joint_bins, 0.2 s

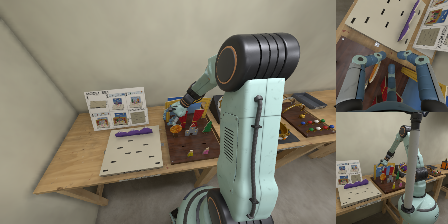R joints 18 22 112 46 54 -36, 464 -6 169, 15 54 -83, 97 -25 1, 29, tips 0 -23 146, 19 11 147, -20 11 146. Torso joints 319. Base. Camera 43 178 700, 65 -28 -70, -39 -92 0

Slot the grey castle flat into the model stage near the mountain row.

148 126 128 119 139 118 53 128 128 128 128 128 128 128 128 128 128 128 128 128
